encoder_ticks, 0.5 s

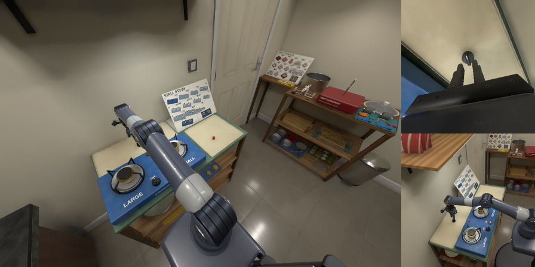R joints -3 78 17 0 84 -67, 743 35 73, 0 0 -100, 94 -34 0, 22. Torso joints 521. Base. Camera 4 101 729, 54 -46 -71, -64 -76 0
2015,2938,2246,2046,3008,1285,22,521,0,0,2048

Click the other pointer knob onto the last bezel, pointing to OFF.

2014,2958,2256,2046,2978,1292,22,521,0,0,2048
